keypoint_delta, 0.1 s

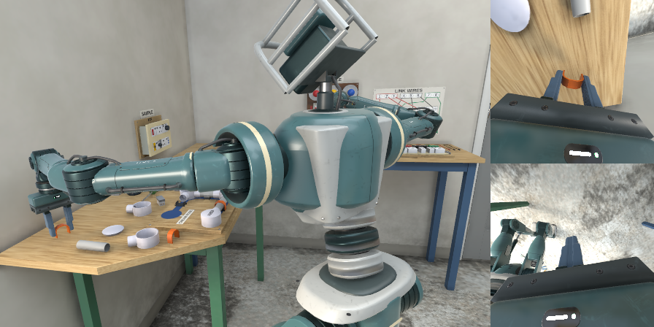R 350 275 1139, -4 100 3, 64 0 77, 0. L -557 391 775, 0 100 0, -62 0 -78, 36. Base. Camera 1277, -1 26 96, 100 4 0

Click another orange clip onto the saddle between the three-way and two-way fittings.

R500500500 L500458500523500529477500471 B500500500
